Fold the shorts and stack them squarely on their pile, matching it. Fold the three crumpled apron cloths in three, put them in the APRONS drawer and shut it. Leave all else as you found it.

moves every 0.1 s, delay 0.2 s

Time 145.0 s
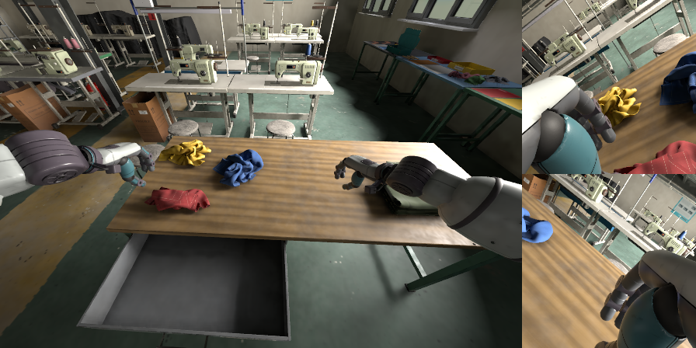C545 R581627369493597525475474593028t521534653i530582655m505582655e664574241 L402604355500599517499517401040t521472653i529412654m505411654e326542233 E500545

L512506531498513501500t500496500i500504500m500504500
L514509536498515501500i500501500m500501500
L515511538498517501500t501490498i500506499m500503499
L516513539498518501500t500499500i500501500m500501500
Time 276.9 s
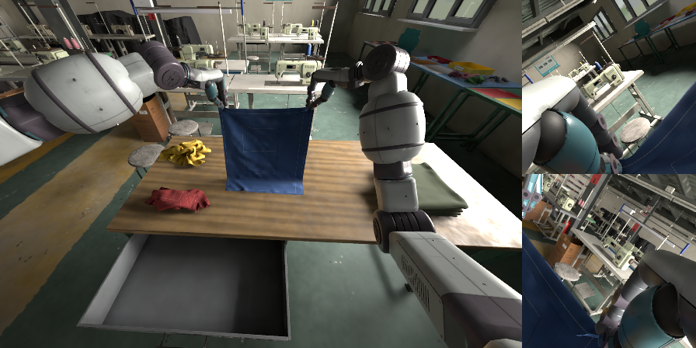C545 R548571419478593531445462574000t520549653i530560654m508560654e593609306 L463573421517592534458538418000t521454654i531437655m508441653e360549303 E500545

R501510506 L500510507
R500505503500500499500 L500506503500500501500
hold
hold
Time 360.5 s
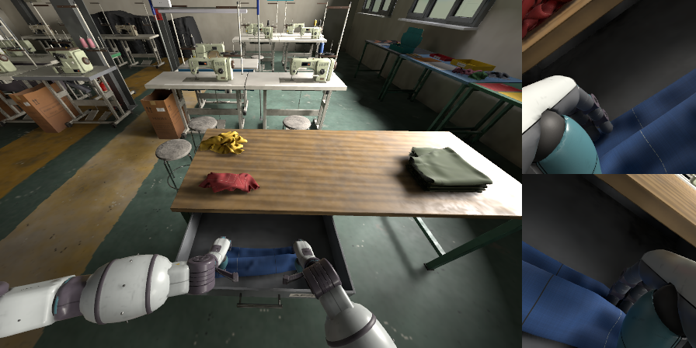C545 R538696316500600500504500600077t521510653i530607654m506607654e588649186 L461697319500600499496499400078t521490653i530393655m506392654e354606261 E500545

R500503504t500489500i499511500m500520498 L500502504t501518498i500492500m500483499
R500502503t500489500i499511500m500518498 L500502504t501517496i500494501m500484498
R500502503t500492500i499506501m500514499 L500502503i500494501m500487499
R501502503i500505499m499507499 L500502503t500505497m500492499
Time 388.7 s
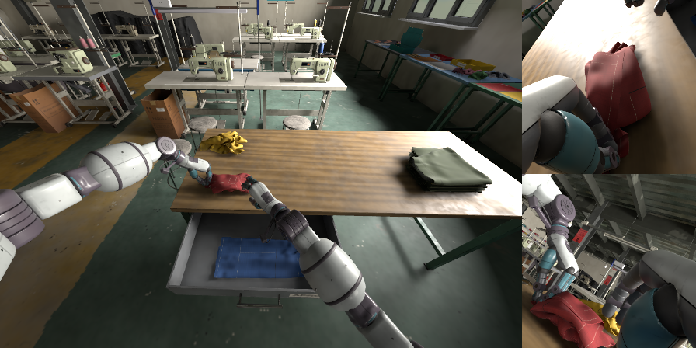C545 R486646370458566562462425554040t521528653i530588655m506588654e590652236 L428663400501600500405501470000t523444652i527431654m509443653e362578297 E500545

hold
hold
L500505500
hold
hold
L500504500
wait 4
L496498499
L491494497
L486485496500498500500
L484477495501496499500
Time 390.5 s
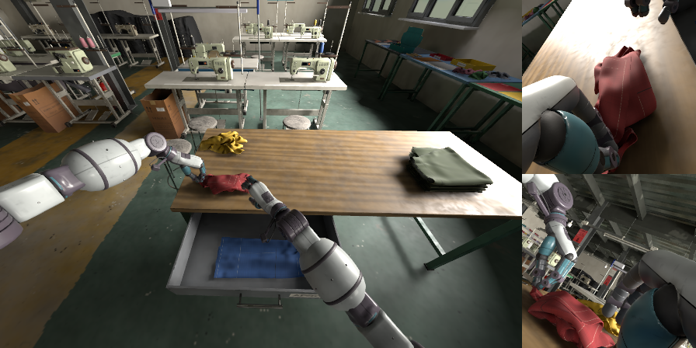C545 R486646370458566562462425554040t521528653i530588655m506588654e590652236 L421653398503600502408504462000t523444652i527431654m509443653e353573288 E500545

L498492499
hold
hold
hold
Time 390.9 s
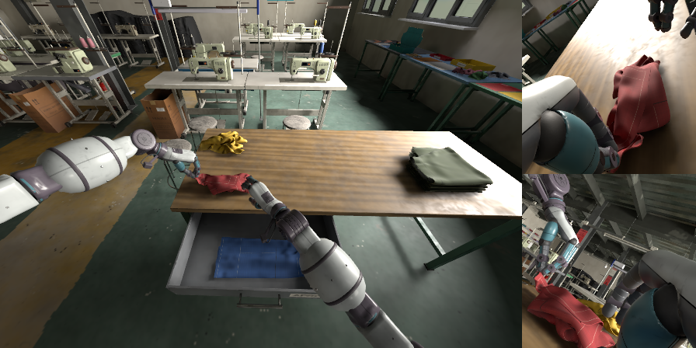C545 R486646370458566562462425554040t521528653i530588655m506588654e590652236 L419646397507600504412508454000t523444652i527431654m509443653e350570285 E500545

R503498497 L501494500500499500500
R507496495499501501500 L502486500500497500500
R510493492499503502500 L504476501500496500500
R512492490498504502500 L506470501500496500500
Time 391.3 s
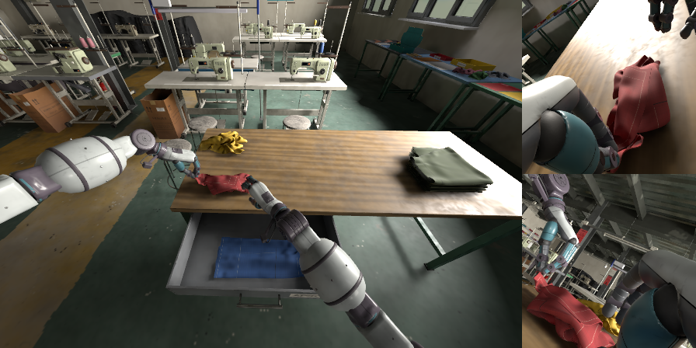C545 R487646369458566562462425554040t521528653i530588655m506588654e591651234 L420645397507600504412508453000t523444652i527431654m509443653e350569285 E500545

R513491490498504502500 L507465501501496500500
R514490490498504502500 L508463501500495500500e495482498
R514491490498505502500 L508462502500494500500e496482500
R513492491498505502500 L509460503500495499500e497483501
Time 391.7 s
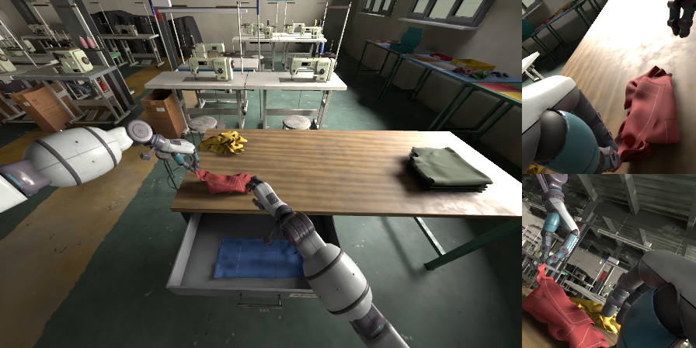C545 R492643366459567562467425558040t521528653i530588655m506588654e590653229 L422634398507600505415508449000t523444652i527431654m509443653e348566284 E500545

R512494492498504502500 L510463502501496498500
R511492493499504502500 L511462503502496498500
R511494493499504502500 L512463503502496497500
R511495493499504503500 L513463503502496497500
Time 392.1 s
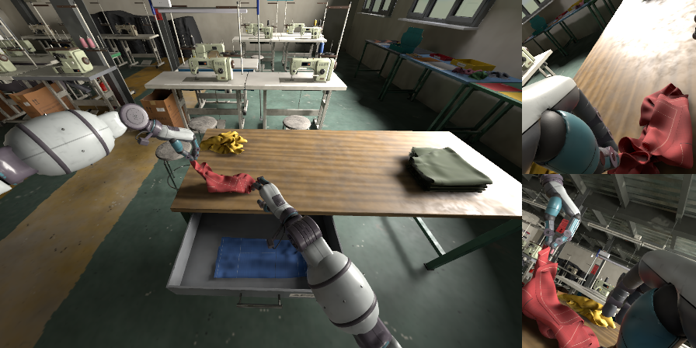C545 R497639362461567563473426562040t521528653i530588655m506588654e588654222 L425618399508600506419510443000t523444652i527431654m509443653e347559284 E500545

R511495494499504503500 L513463504503496497500e499488502
R510495495498504502500 L514463504503496497500e500487503
R508495496498504502500 L514463504502496497500e500488503
R507495496499504502500 L513462504502496497500e501489504
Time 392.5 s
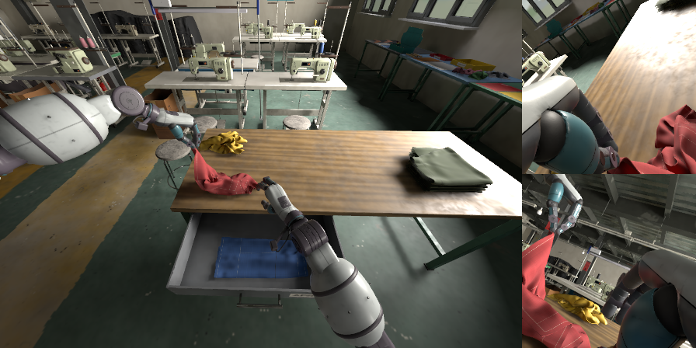C545 R502637359462567564480426565040t521528653i530588655m506588654e584655214 L432601401512599510423516438000t523444652i527431654m509443653e346554285 E500545

R506497497499504502500 L513464503503497496500e500491502
R504495498499504502500 L512462502504496496500
R503497497498504503500 L511462502504496496500
R504498497498504503500 L510462502505496496500
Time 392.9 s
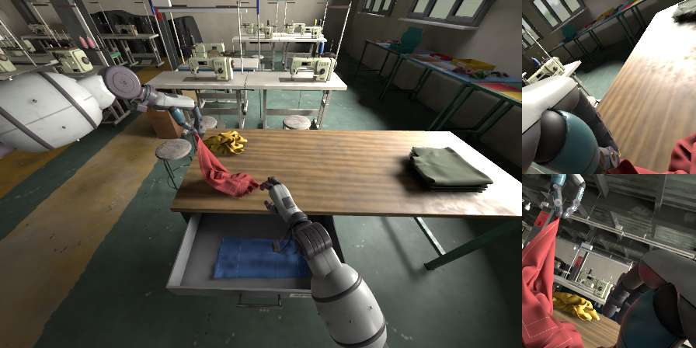C545 R505634357463567565486427567040t521528653i530588655m506588654e579656210 L437585402516598514427522435000t523444652i527431654m509443653e346549286 E500545

R504497498499504502500 L510462502505496495500
R503497499499504502500e491501495 L510462501505496495500e499490498
R502497499498504503500 L510462501505496495500e499489499
R502497499498504503500e494500497 L509462502506496495500e499489499
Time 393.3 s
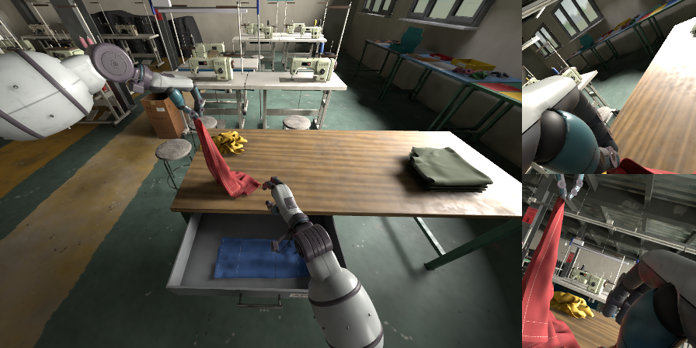C545 R507633357464567565492428569040t521528653i530588655m506588654e574657206 L442570403521595521433530432000t523444652i527431654m509443654e346546286 E500545

R501499499499503502500 L508467501505496496500
R501499499499503501500e497501499 L507471501504497496500
R500499500499503501500e498501500 L505476500503498497500
R500499500499502501500e501500501 L504483501502498498500
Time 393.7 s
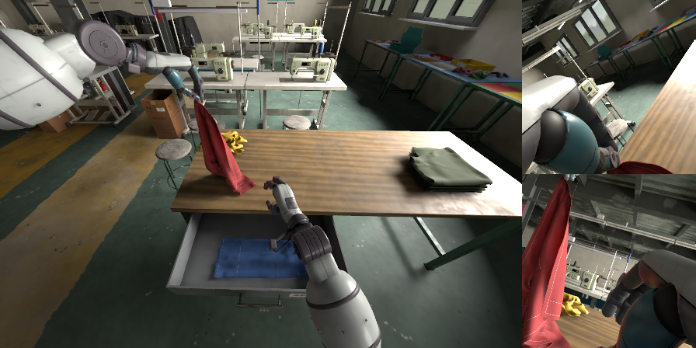C545 R507633356464567565498429571040t521528653i530588655m506588654e572657206 L445556404525592529438538431000t523444652i527431654m509443654e346543286 E500545

L502490501
L501496500
hold
hold
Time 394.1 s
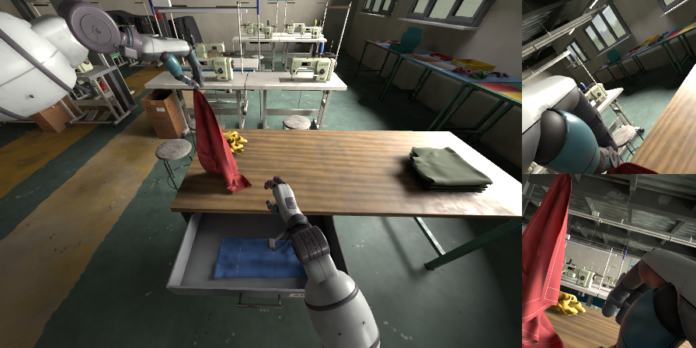C545 R508632356465567565501430572040t521528653i530588655m506588654e572657206 L447548405527591532441542431000t523444652i527431654m509443654e346541287 E500545

hold
hold
hold
R500499500
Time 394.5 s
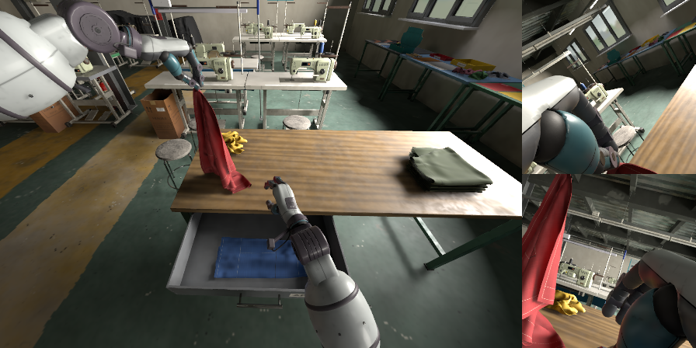C545 R508632356465567565501430572040t521528653i530588655m506588654e572657206 L447548405527591532441542431000t523444652i527431654m509443654e346541287 E500545

hold
hold
hold
hold
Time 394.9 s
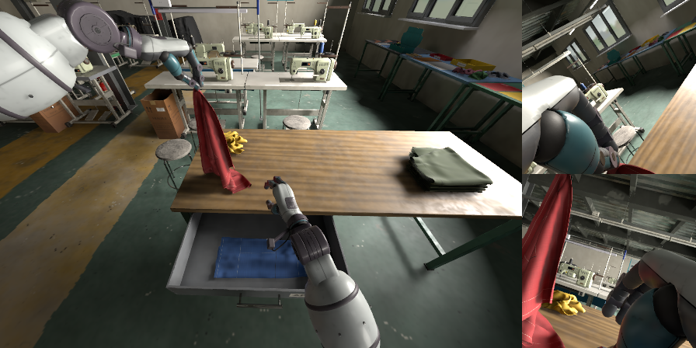C545 R508632356465567565501430572040t521528653i530588655m506588654e572657206 L447548405527591532441542431000t523444652i527431654m509443654e346541287 E500545

hold
hold
hold
hold
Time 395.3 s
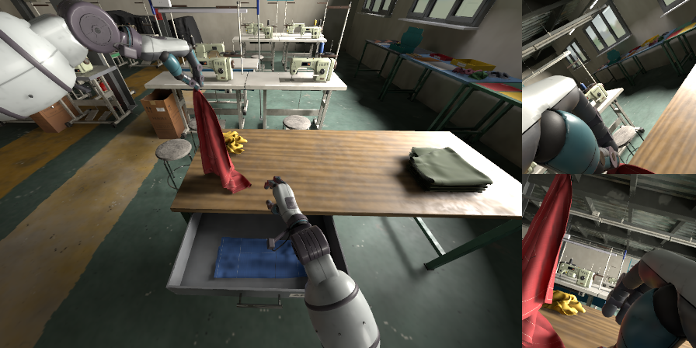C545 R508632356465567565501430572040t521528653i530588655m506588654e572657206 L447548405527591532441542431000t523444652i527431654m509443654e346541287 E500545

hold
hold
hold
hold
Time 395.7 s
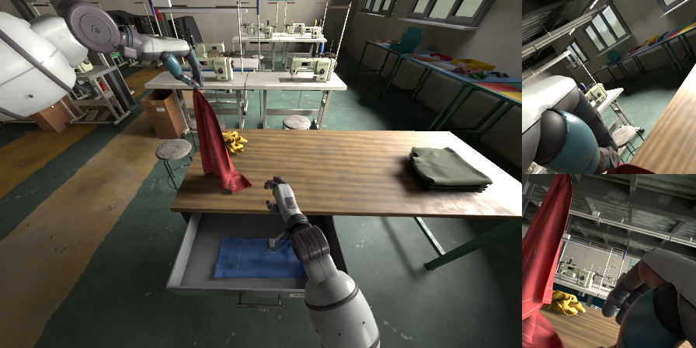C545 R508632356465567565501430572040t521528653i530588655m506588654e572657206 L447548405527591532441542431000t523444652i527431654m509443654e346541287 E500545

hold
hold
hold
hold
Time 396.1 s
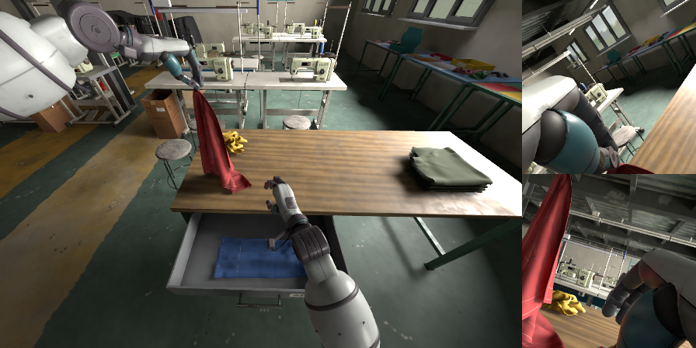C545 R508632356465567565501430572040t521528653i530588655m506588654e572657206 L447548405527591532441542431000t523444652i527431654m509443654e346541287 E500545

hold
hold
hold
hold
Re512498504
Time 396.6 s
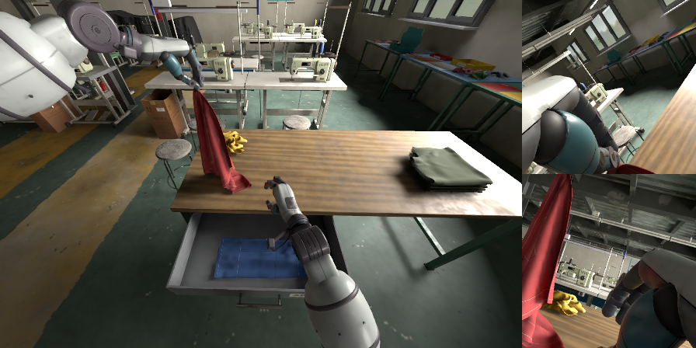C545 R508632356465567565501430572040t521528653i530588655m506588654e572657206 L447548405527591532441542431000t523444652i527431654m509443654e346541287 E500545

Re523496509
Re528495511
Re528495512
Re528494513
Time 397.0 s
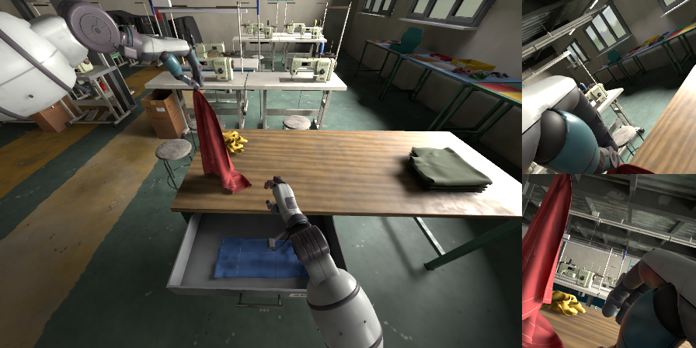C545 R508632356465567566501430572040t521528653i530588655m506588654e576657208 L447548405527591532441542431000t523444652i527431654m509443654e346541287 E500545

Re528492514
Re528491514
Re528491515
Re528490516
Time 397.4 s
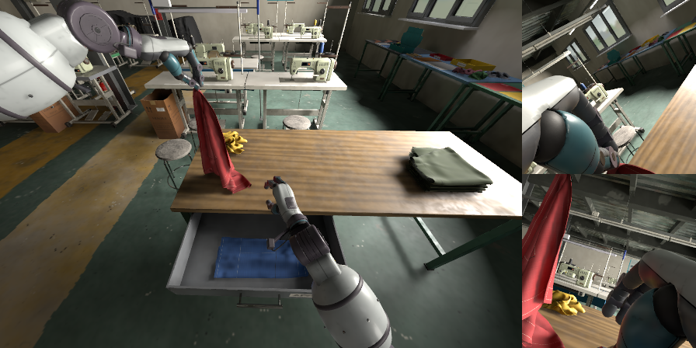C545 R507632356465567565500430572040t521528653i530588655m506588654e587654212 L447548405527591532441542431000t523444652i527431654m509443654e346541287 E500545

Re528489517
Re527488518
R500500500500500500500e527487518
Re526486519
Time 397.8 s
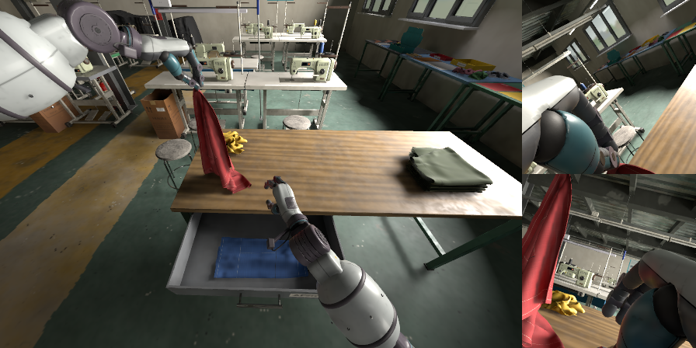C545 R507632356465567565500430572040t521528653i530588655m506588654e598650219 L447548405527591532441542431000t523444652i527431654m509443654e346541287 E500545

Re526485520 L500500500
Re525485521
Re525484522
Re524482522
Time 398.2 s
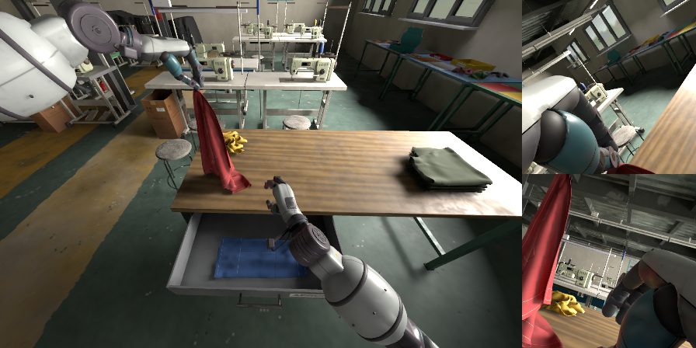C545 R507632356465567566501430572040t521528653i530588655m506588654e609645226 L447549405527591532441542431000t523444652i527431654m509443654e346541287 E500545

R501500500500500500500e523481522
Re522481523
Re520481523
Re519480524
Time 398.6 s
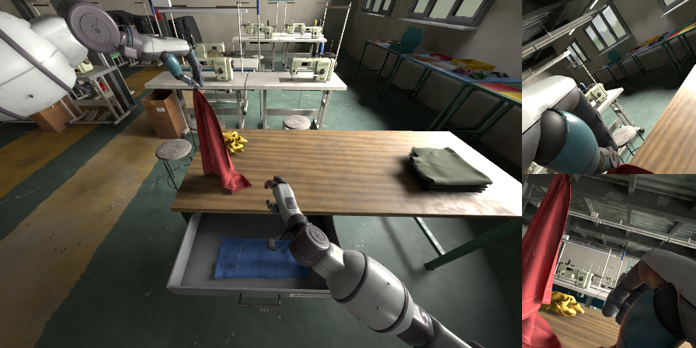C545 R507632356465567566501430571040t521528653i530588655m506588654e618638235 L447548405527591532441542431000t523444652i527431654m509443654e346541287 E500545

R500499501e518479524
Re517479524
Re515478523
Re514478523
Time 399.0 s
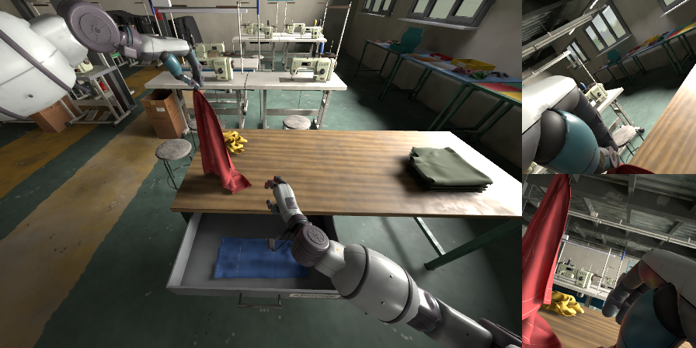C545 R507632356465567566501430571040t521528653i530588655m506588654e626630244 L447548404527591532441542431000t523444652i527431654m509443654e346541286 E500545

Re513478523
Re512479523
R500499500500500500500e510478523
Re509478522
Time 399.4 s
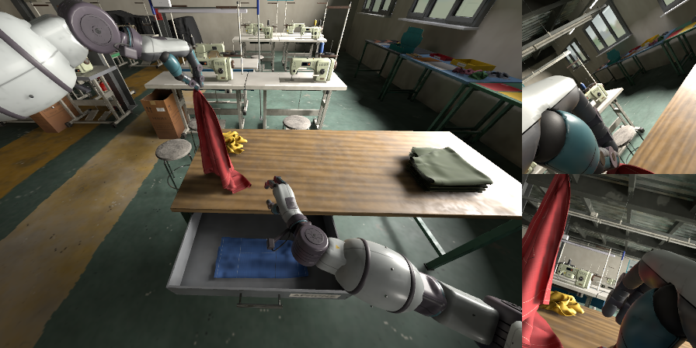C545 R507632356465567566501430571040t521528653i530588655m506588654e632621253 L447549405527591532441542431000t523444652i527431654m509443654e346541287 E500545

Re508478522
Rt500501500i500499500e507479522
R498500502500501502500t500504500i500496500m500496500e501488516
R495499503499503505500t500505500i500495500
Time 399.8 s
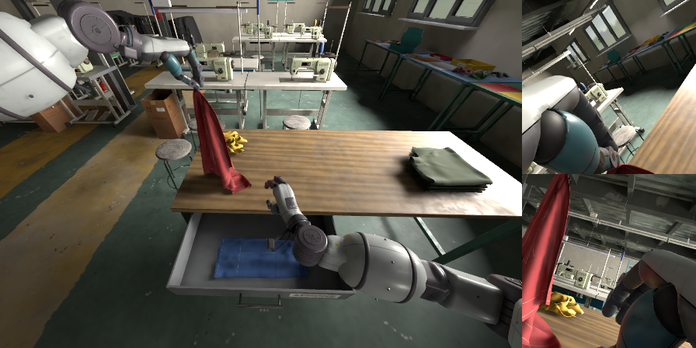C545 R507632356465567566501430571040t521528653i530588655m506588654e635613262 L447549405527591532441542431000t523444652i527431654m509443654e346541287 E500545

R491499504499505508500m500496500
R488500505499508510500t500504499i500497499m500499500
R485500507500509512500t500499500i500499500
R483499509500510514500t500501500i500499500e468529503
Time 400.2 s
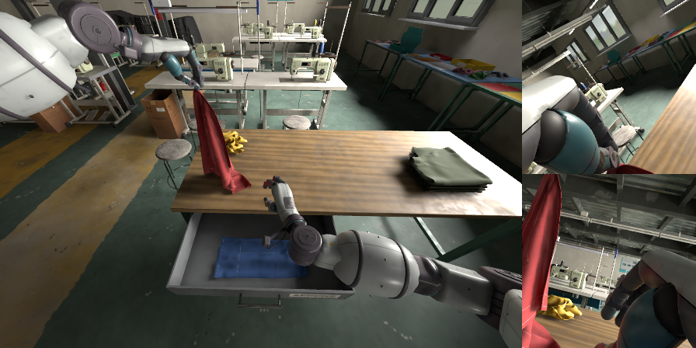C545 R505632358463564567510431572031t522532653i530583655m506584654e634612266 L447549405527591532441542431000t523444652i527431654m509443654e346541287 E500545

R482500510500511515500t500506499i500496499m500498499e465530503
R482500511500511515500t500499500i500501500m500499500e462530502
R482500512500511515500t500498500e460529501
R482501512500511515500e459527501
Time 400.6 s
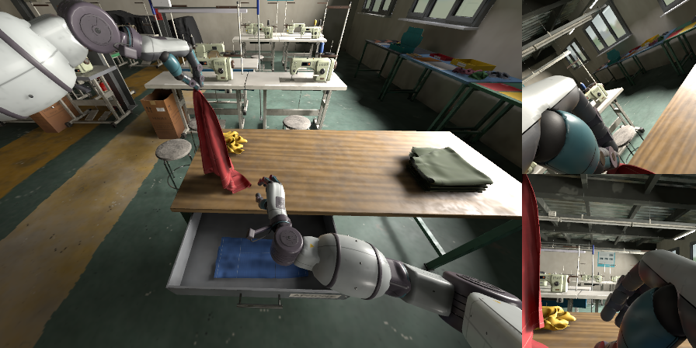C545 R498631361461557572534436569026t522536653i530580654m506583654e622623267 L447548405527591532441542431000t523444652i527431654m509443654e346541286 E500545

R482501513500512515500e457525501
R482501514500511515500
R482500515500511515500
R482502515499510516500
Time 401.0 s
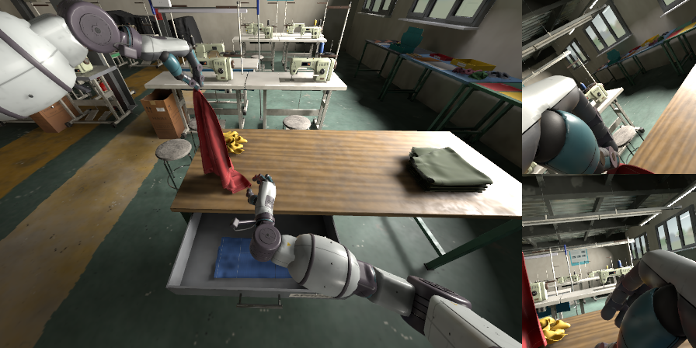C545 R491631367461548578557446562030t522532653i530583654m506583654e605635268 L447548405527591532441542431000t523444652i527431654m509443654e346541287 E500545

R482502516499510516500e457516502
R483503517499509516500e458513504
R483503519499509516500e458511503
R483505520498509516500e458509502
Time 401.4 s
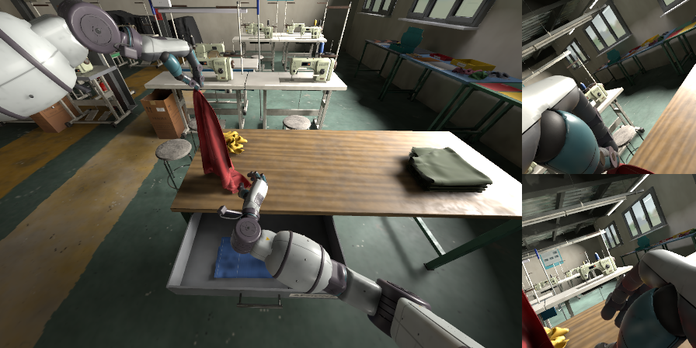C545 R484631374462540583576462553030t522532653i530583654m506583654e588642268 L447549405527591532441542431000t523444652i527431654m509443654e346541287 E500545

R484504520499508515500e464503509
R486505517499507514500e471500511
R489504514499506511500e476500508
R492502512499505508500
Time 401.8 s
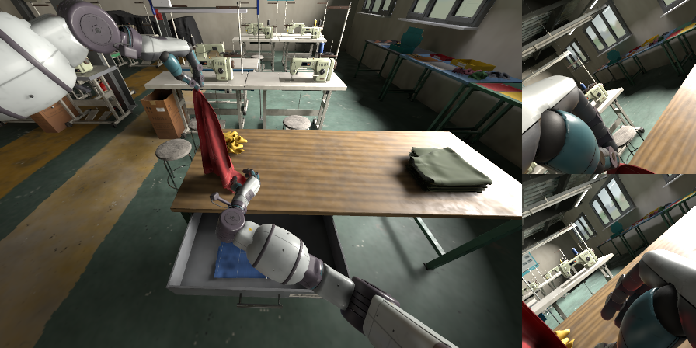C545 R477633383463533587588482544030t522532653i530583654m506583654e572646270 L447549405527591532441542431000t523444652i527431654m509443654e346541287 E500545

R495502507499503505500
hold
hold
hold
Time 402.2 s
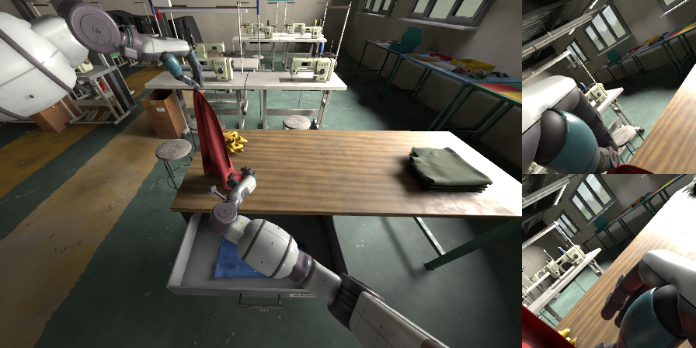C545 R474634387465530589592492539030t522532653i530583654m506583654e563646272 L447549405527591532441542431000t523444652i527431654m509443654e346541287 E500545

hold
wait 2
R499500500
R496501502
R492501504
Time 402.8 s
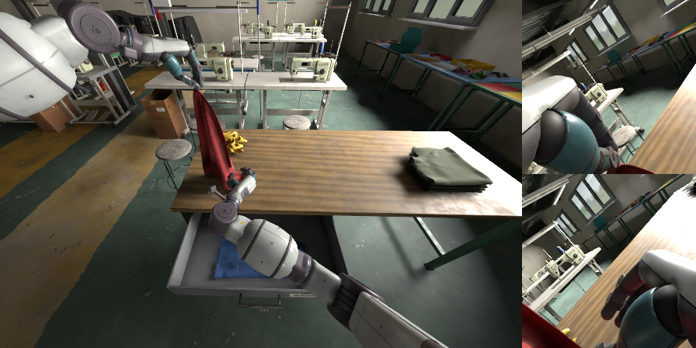C545 R474634387465531589592492539030t522532653i530583654m506583654e563646272 L447549405527591532441542431000t523444652i527431654m509443654e346541287 E500545

R489502508
R488503512500499499500
R491502515e492495511
R496502516e494494512
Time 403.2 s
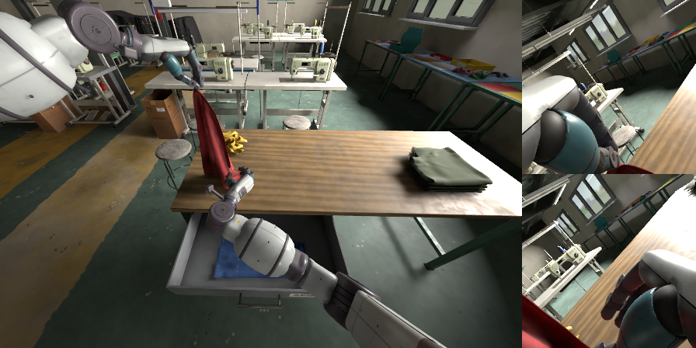C545 R471635389465531589592492539030t522532653i530583654m506583654e559645274 L447549405527591532441542431000t523444652i527431654m509443654e346541287 E500545

R499502518e495494511
R499502519e495495510
R500501517e495495509
R500501512e497497506
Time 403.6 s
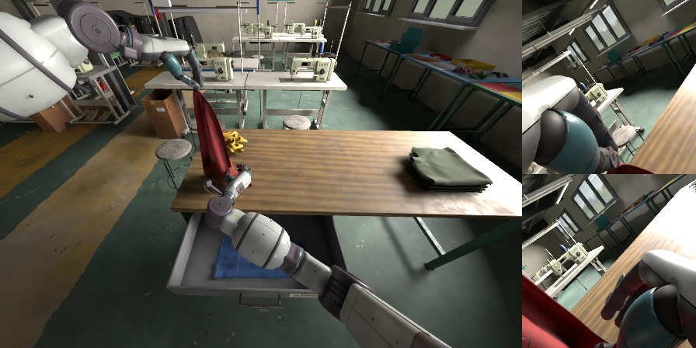C545 R469635395465531588591491540030t522532653i530583654m506583654e557643278 L447549405527591532441542431000t523444652i527431654m509443654e346541286 E500545

R500500506e498498503
Re499499501
hold
hold
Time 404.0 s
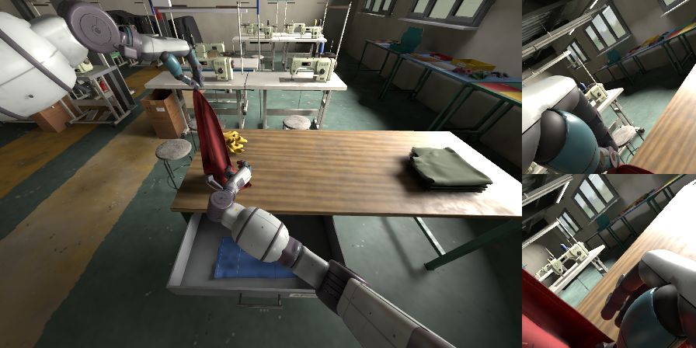C545 R469636401465531588591491540030t522532653i530583654m506583654e556642280 L447549405527591532441542431000t523444652i527431654m509443654e346541286 E500545

hold
hold
hold
hold
hold
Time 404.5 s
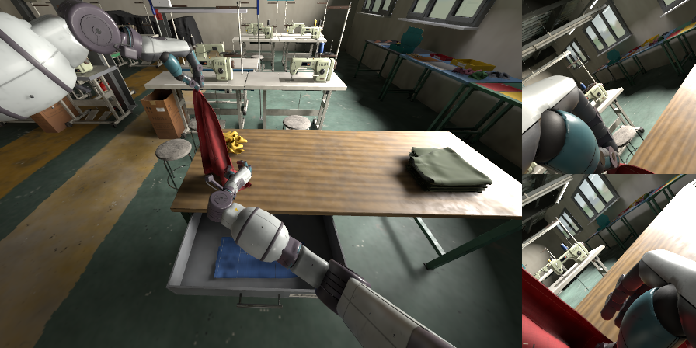C545 R469636401465531588591491540030t522532653i530583654m506583654e556642280 L447549405527591532441542431000t523444652i527431654m509443654e346541287 E500545

hold
R499500500t500502500i500498500m500497500
Rt500504500i500496500m500496500
R498500500i500496500m500496500
R498501500t500503500i500496500m500496500
Rt500503500i500495500m500496500
R499501500m500495500
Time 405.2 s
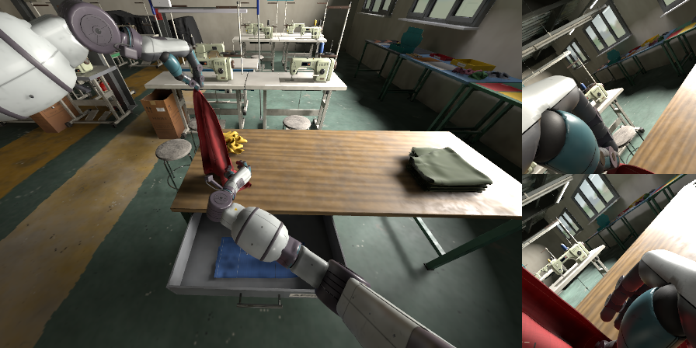C545 R468636401465531588591491540024t522536653i530580654m506580654e555642280 L447549405527591532441542431000t523444652i527431654m509443654e346541287 E500545

R498500499t500503500i500495500m500495500
R498500499t500503500i500495500m500495500
R498500500t499503500i500495500m500495500
Rt499503500i500495500m500495500
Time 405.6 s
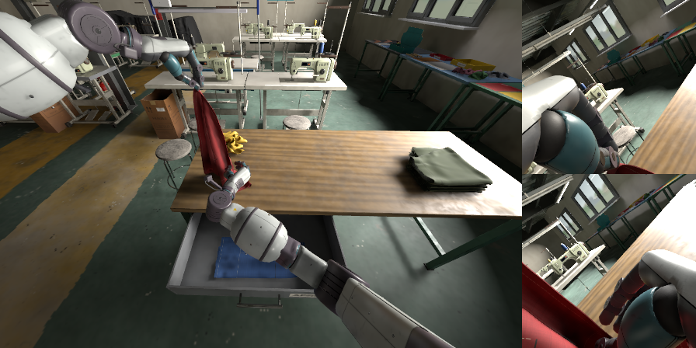C545 R467636401464531588591491540016t522538653i530575655m506574654e555642280 L447549405527591532441542431000t523444652i527431654m509443654e346541287 E500545

R499500500t500503500i500495500m500495500
R499501500t500504500i500495500m500495500
Rt500504500i500496500
Rt500504500i500496500m500496500
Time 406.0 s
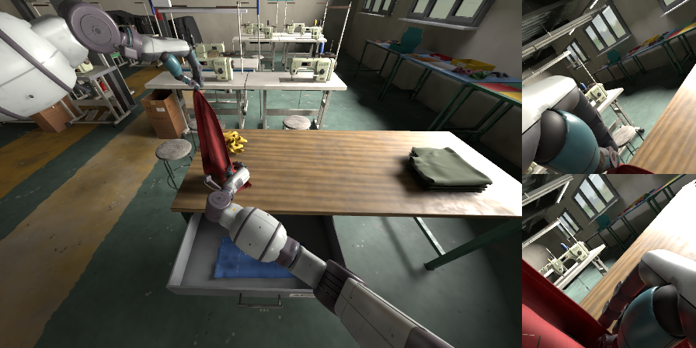C545 R467636401465531588591491540006t521542653i530568655m506568654e554642280 L447549405527591532441542431000t523444652i527431654m509443654e346541287 E500545

Rt500504500i500495499m500495500
Rt500504500
Rt500506500
Rt501508498i500493498m500497499
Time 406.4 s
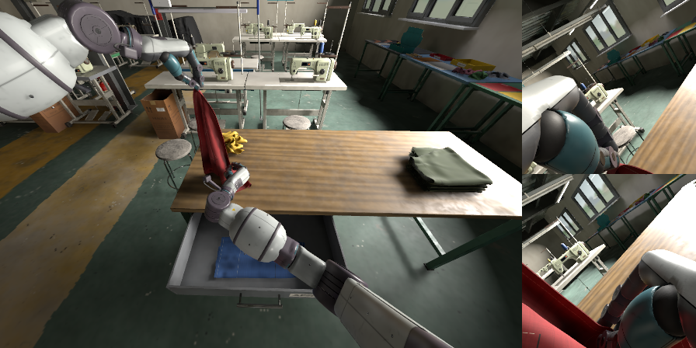C545 R467636401464531588591491540000t521545653i530565655m506563655e554642280 L447549405527591532441542431000t523444652i527431654m509443654e346541287 E500545

Rt503523492i499483494m501492496
Rt504535484i498474488m501488493
Rt505539482i498472487m501487493
hold
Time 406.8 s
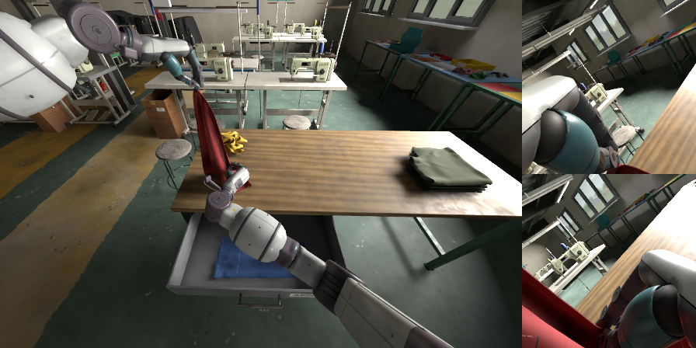C545 R467636401464531588591491540000t521546654i530563655m506560655e554642280 L447549405527591532441542431000t523444652i527431654m509443654e346541287 E500545

hold
Rt507538482
Rm503490494
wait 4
R507497501499499499500 L502499500
R515493502499498497500 L505498501501499500500
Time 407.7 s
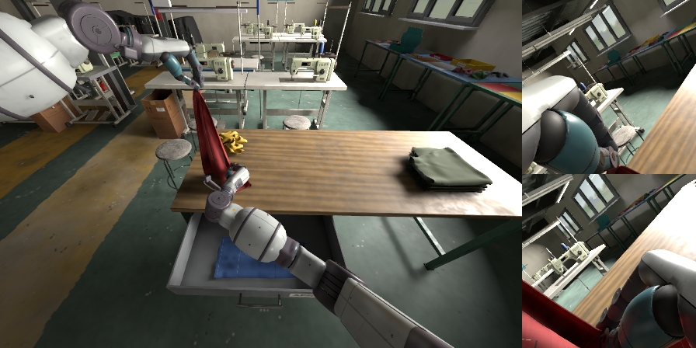C545 R467636401464531588591491540000t519548653i530560654m504559654e554642280 L447549405527591532441542431000t523444652i527431654m509443653e346541287 E500545

R525489503499497494500e528496504 L508497502
R531487503499496493500e536494506 L510497502501498500500
R537485504499496492500e542492505 L511497503501498499500
R539483504499495491500e544490504 L512497503501498499500
